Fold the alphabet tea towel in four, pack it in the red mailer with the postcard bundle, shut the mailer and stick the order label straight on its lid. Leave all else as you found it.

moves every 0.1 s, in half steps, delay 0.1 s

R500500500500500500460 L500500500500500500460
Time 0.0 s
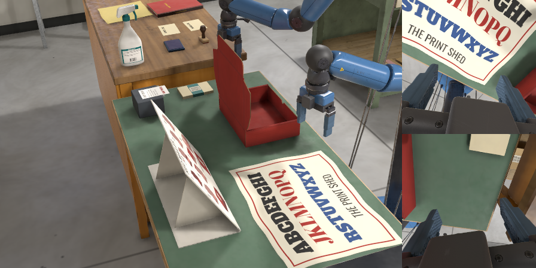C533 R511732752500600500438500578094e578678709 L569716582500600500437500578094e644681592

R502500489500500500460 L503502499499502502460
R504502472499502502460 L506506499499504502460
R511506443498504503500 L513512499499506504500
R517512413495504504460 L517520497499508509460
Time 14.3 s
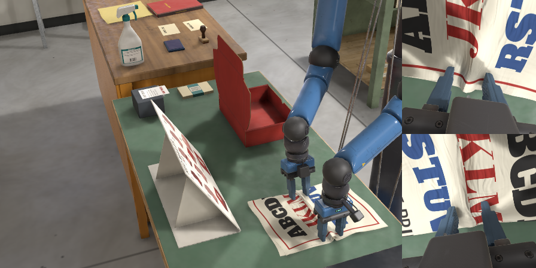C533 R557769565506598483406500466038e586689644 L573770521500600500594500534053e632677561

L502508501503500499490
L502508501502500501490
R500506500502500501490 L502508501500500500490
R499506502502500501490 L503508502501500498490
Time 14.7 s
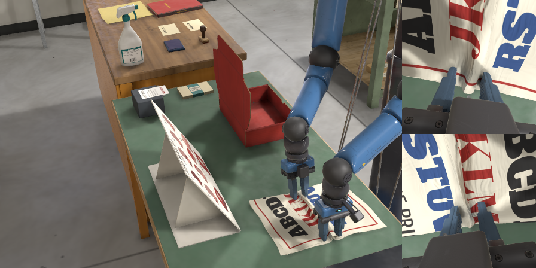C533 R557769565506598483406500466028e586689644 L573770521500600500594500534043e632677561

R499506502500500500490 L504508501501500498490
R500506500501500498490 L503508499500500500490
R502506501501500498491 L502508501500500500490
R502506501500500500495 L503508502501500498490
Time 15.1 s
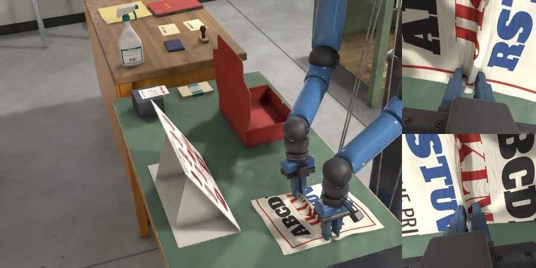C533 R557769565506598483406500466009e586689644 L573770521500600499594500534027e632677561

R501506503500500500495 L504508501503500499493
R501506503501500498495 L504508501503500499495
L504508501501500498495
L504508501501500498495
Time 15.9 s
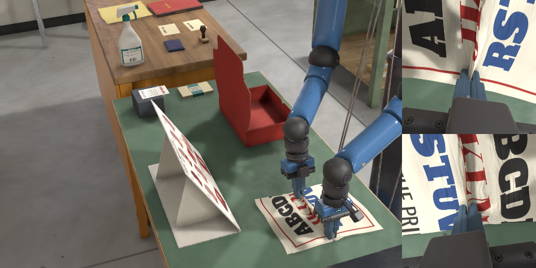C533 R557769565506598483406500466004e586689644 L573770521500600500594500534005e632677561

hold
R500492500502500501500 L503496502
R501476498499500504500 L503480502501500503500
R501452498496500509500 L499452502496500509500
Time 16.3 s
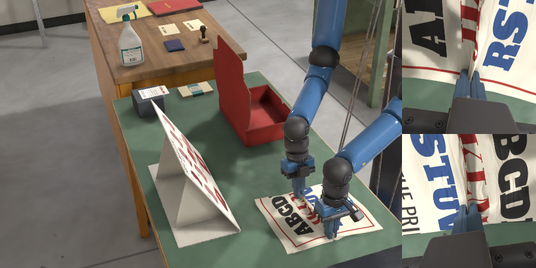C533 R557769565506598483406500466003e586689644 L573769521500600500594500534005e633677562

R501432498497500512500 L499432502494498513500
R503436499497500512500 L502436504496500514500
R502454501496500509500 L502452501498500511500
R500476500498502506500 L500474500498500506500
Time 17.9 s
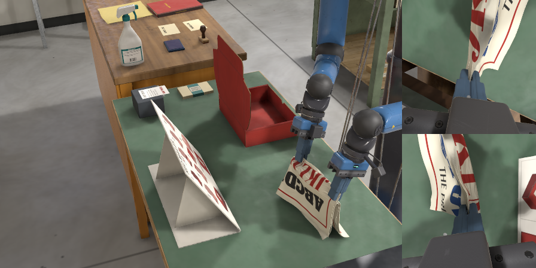C533 R556731566472591469414462465003e595692660 L573732524465592485585538535005e658690579

R490390512488492528500 L504390519490490527500
R489418509493494522500 L500418514492492519500
R492448504494494513500 L500448507495494511500
R496474502 L501476503
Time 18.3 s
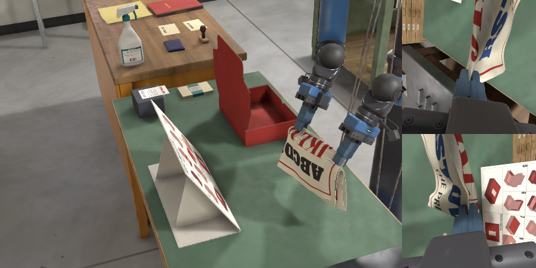C533 R555708570456580459427442465003e596692666 L574708528448581474573558536005e666691585

L499492502499500502500
L500498500499500502500
hold
hold
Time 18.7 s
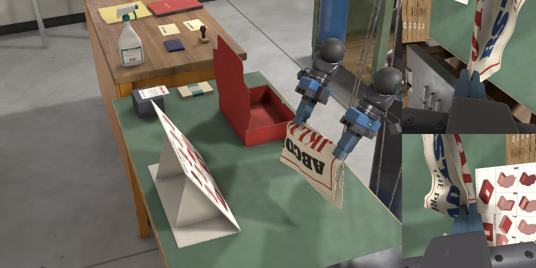C533 R554705570456578457429440464003e596692666 L575705529446580473571560536005e667691585

hold
hold
hold
hold
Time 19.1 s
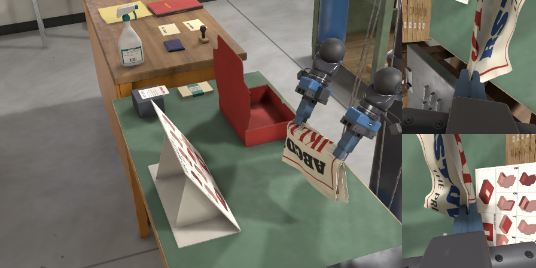C533 R554705570456578457429440464003e596692666 L575705529446580473571560536005e667691585

hold
hold
hold
hold
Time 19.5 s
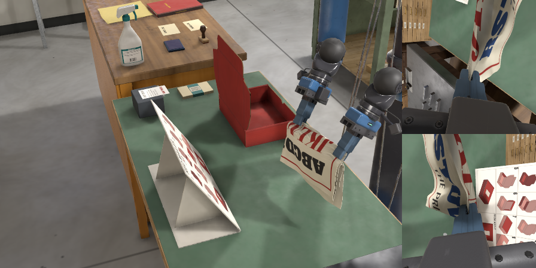C533 R554705570456578457429440464003e596692666 L575705529446580473571560536005e667691585

hold
hold
hold
hold
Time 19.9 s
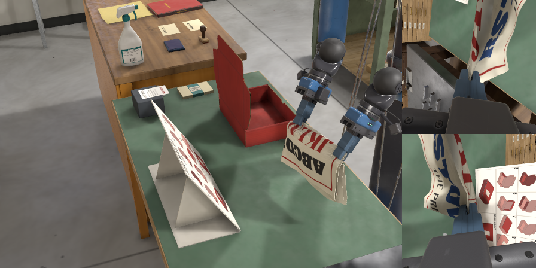C533 R554705570456578457429440464003e596692666 L574705529446580473571560536005e667691585

hold
hold
hold
hold
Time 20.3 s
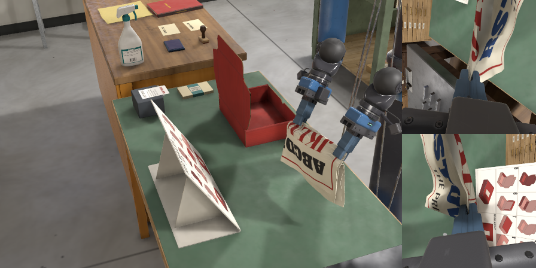C533 R554705570456578457429440464003e596692666 L575705529446580473571560536005e667691585

hold
hold
hold
hold
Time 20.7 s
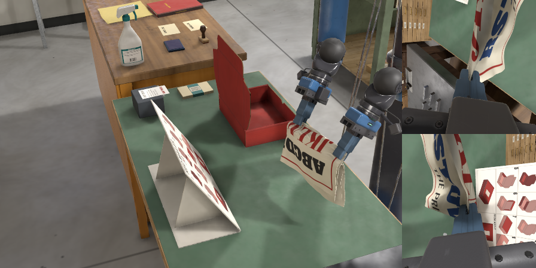C533 R554705570456578457429440464003e596692666 L575705529446580473571560536005e667691585

hold
hold
hold
hold
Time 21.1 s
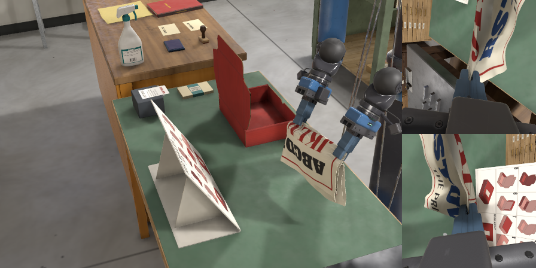C533 R554705570456578457429440464003e596692666 L575705529446580473571560536005e667691585

hold
hold
hold
hold
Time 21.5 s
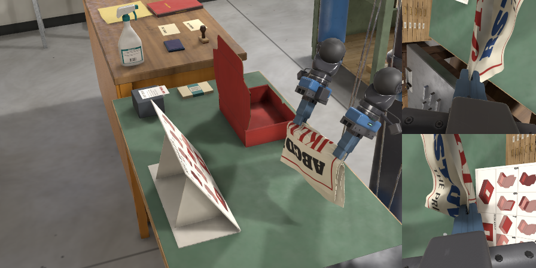C533 R554705570456578457429440464003e596692666 L575705529446580473571560536005e667691585

hold
hold
hold
B499499499
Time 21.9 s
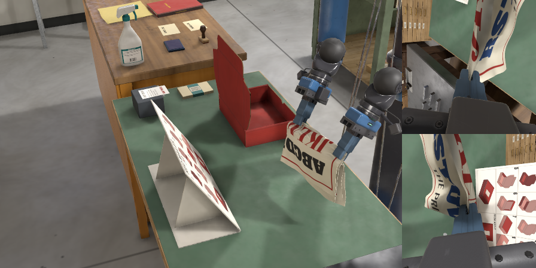C533 R554705570456578457429440464003e596692666 L575705529446580473571560536005e667691585

B496495494
B492490488
B487484482
R497498508499500502500 B483479477
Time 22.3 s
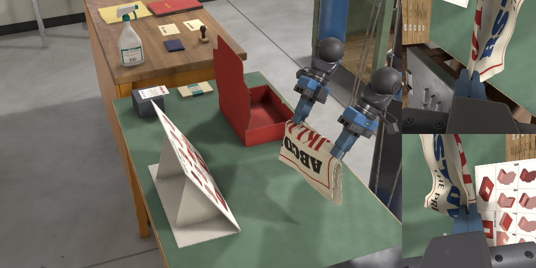C533 R553705573455579458428440465003e596692670 L572706532446580474572560535005e665691587

B479475472
R500498507 B475471467
B472468463
B471466460
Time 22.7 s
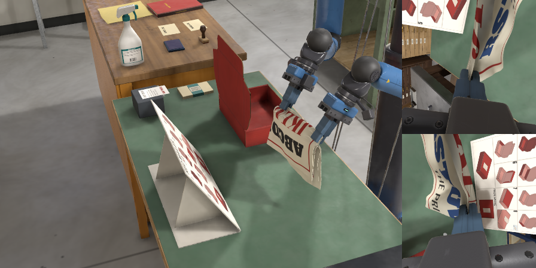C533 R546705596451578462426440472003e598692688 L562706553444580478575560529005e659691600

B470465458
B468463456
B467462455
B467463456
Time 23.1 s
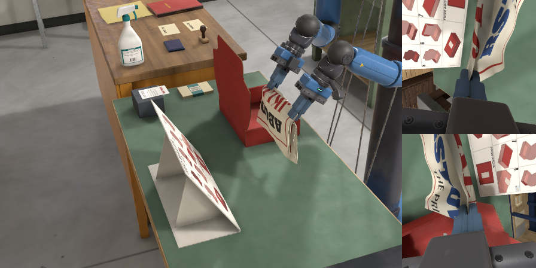C533 R539705635446578469422439483003e605692722 L548706590441580487578560517005e651691625

B468464457
B470465459
B472467461
B475470465
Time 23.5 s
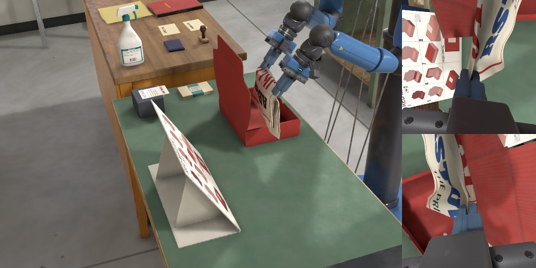C533 R538705667443578476421439492003e611692742 L542705621440580493579560508005e648691641

L499500497 B478474469
B482478474
B485483480
B489488486
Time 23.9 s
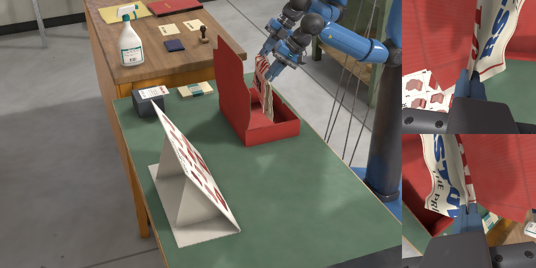C533 R539705693440578481421439500003e620692761 L539705648440580499580560500005e647691656

B494493491
hold
hold
hold
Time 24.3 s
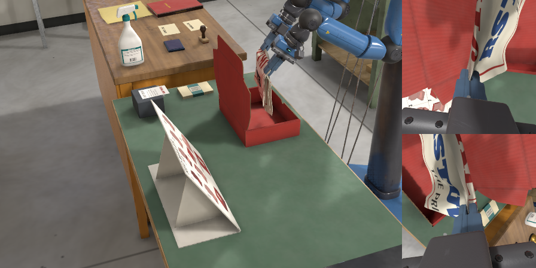C533 R541704701440578483421439502003e623692766 L539705656440580501580560498005e647691661

hold
hold
hold
hold
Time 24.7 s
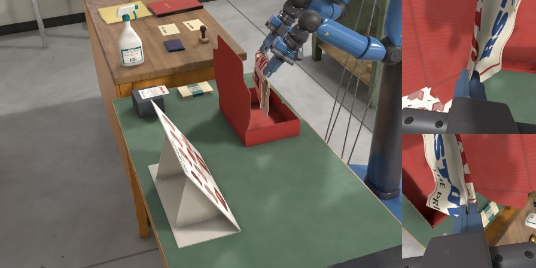C533 R540705700440578483420439502003e623692766 L539705654440580501580560498005e647691661

hold
hold
hold
hold
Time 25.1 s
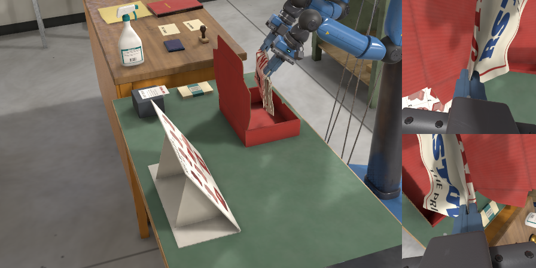C533 R540705701440578483421439502003e623692766 L539705655440580501580560498005e647691661

hold
hold
hold
hold
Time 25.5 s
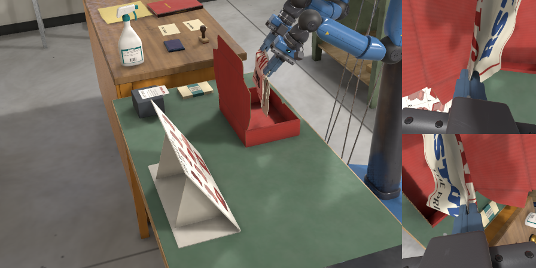C533 R540705701440578483421439502003e623692766 L539705655440580501580560498005e647691661

hold
hold
hold
hold
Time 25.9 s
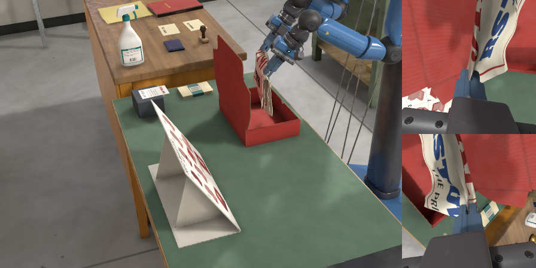C533 R540705701440578483421439502003e623692766 L539705655440580501580560498005e647691661

hold
hold
hold
R482500502501492503500 L495500504499492502500
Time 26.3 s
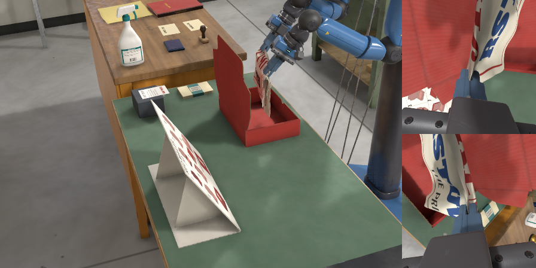C533 R540705701440578483421439502003e623692766 L539705655440580501580560498005e647691661

R461500505499482504500 L489500509498482506500
R435504508497472508500 L478504515499472509500
R415510509498466511500 L470508516499466509500
R406520505499468509500 L459520511500468507500
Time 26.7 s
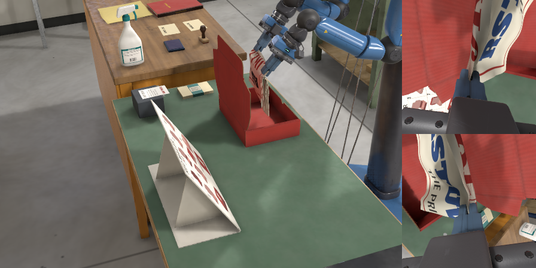C533 R532705701440576475423437492003e622692765 L536706657437577493577563508005e647691662

R409532500501474503500 L452532504501474503500
R425546491502484497500 L448548495502484497500
R442560486503494492500 L453560488503494492500
R468570491504498486500 L471570490503498488500
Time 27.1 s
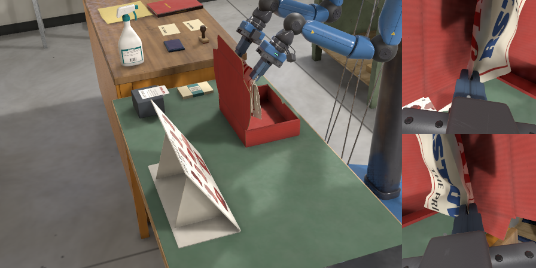C533 R513712701445575464427436477003e613691759 L526713658439576481573564523005e639690663

R493576496507500483500 L493576496505500484500
R523578505506500480500 L520576506507500483500
R546578514507500476500 L543576514506500480500
R561576521508500474500 L557576519507500478500
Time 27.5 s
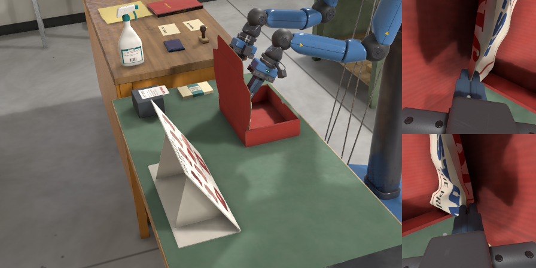C533 R512731701457584467418449474003e608690757 L525732657449585484581553526005e635689663

R569574522509500472500 L564574519507500478500
R574574522509500472500 L568572521506500480500
R574572522510500473500 L568572521506500480500
R573572524509500472500 L566570520507500478500
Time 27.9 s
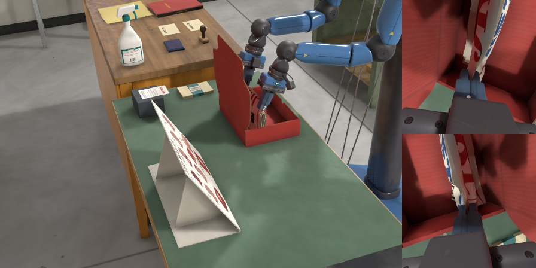C533 R525746705473592472411465472003e612691759 L537746661462592488587540528005e639690663

R569568522508500474500 L562566519507500478500
R557558519507500478500 L551556517507500483500
R543544514507498483521 L542544513503500488519
R526526508503498488500 L526526508503502492500
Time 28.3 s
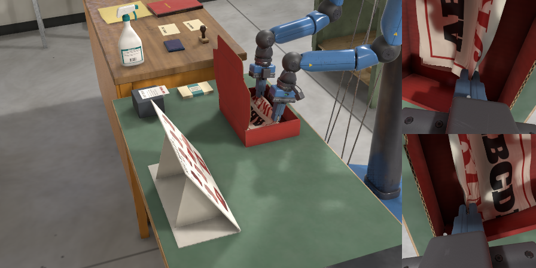C533 R540761710491597478406484470003e615691760 L550761665476597492592525530005e643691663

R514512504502500494500 L512512503
L503504499501500498500
L500500500
hold
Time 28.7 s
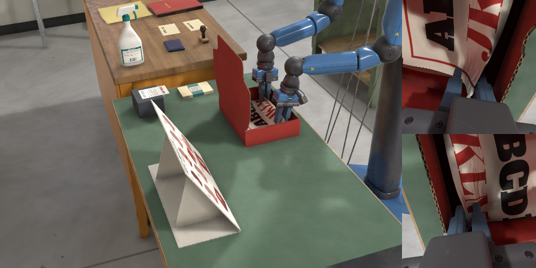C533 R544765711496598480405490470021e615691761 L554765666479598494593522530024e644691663

hold
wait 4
L501500503
R502498501
hold
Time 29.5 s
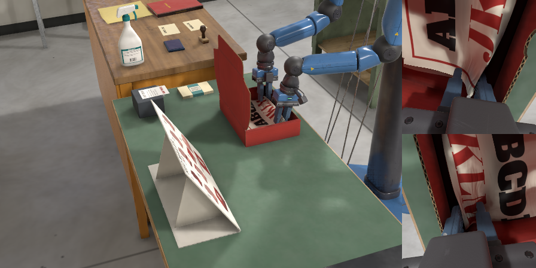C533 R543764711496598480405490469024e615691760 L554765667479598494593522530024e644691663

hold
R500500500
L500498500
R500494500 L504494501501500496500
R498484499499500502500 L509486504503500492500
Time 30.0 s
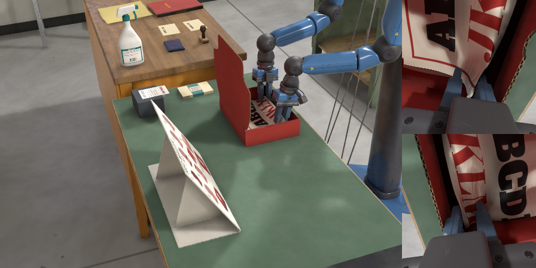C533 R544764711496598480405490469024e615691761 L554764667480598494593521530024e644691663

R497470501 L512472503504500491500
R495456504499500502500 L513456499502500489500
R489442509498504503500 L507442493
R477436516497508505540 L502432489
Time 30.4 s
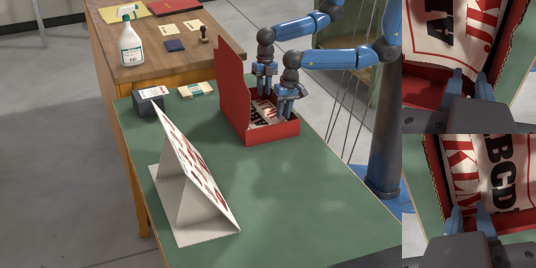C533 R543756712495598479405488470024e616691761 L556757667487599496594514530024e644691663

R459444530495518504540 L499440487
R440460540491532503540 L496454488
R426482547487544501540 L496472492499500502500
R415500552486552503540 L498488496
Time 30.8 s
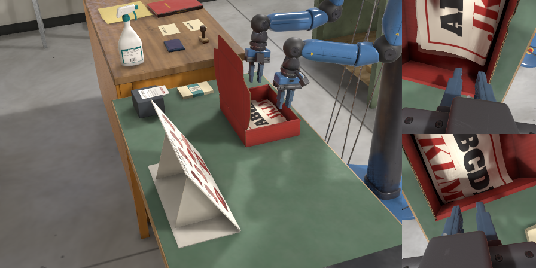C533 R532746719487596475402484489031e615691762 L556745664486599496594514530024e644691662

R413512553484556502540
R411516551484556502540
R412518550484556502527
R413520548484558502500
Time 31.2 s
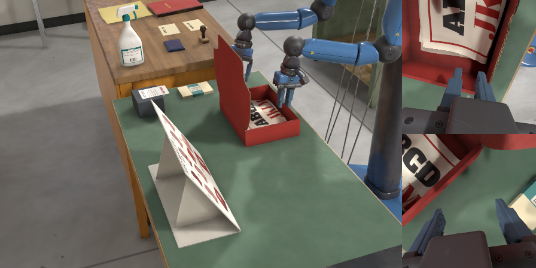C533 R512748730476593471406485532089e607690761 L556744664486599495594515530024e644691662

R413522548484558502500
R413522548486558503500
R417524550486558503500
R418524551486556503500
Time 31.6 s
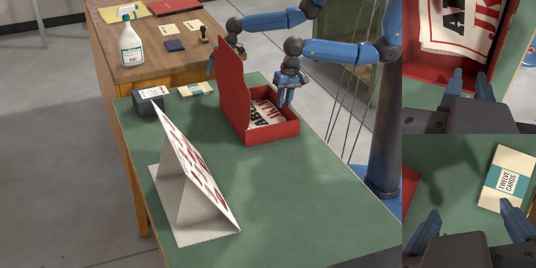C533 R491754742461589475434492574094e592687762 L556744664486599495594515530024e644691662

R428520548486552503500
R436516542487546501500
R453514531492534502500
R471508519496520502500
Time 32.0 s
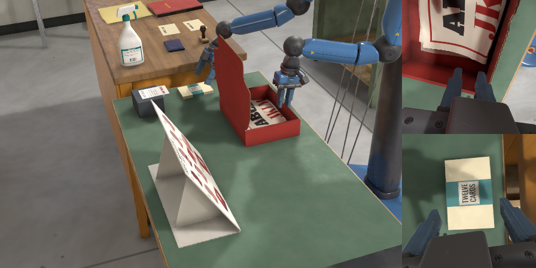C533 R478758751453586481460499592094e583683764 L556744664486599495594515530024e644691662

R489504509499510502500
hold
R501498498500500500500
hold
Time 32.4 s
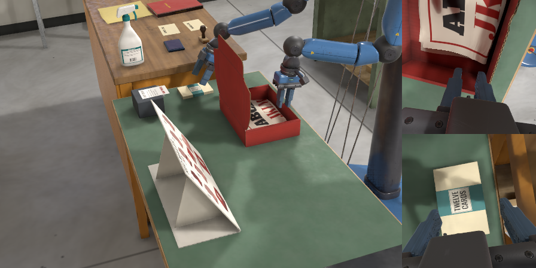C533 R475759753451586483467500594094e579681764 L556744664486599495594515530024e644691662

R500500500
R500508500
R500514500
R500524500
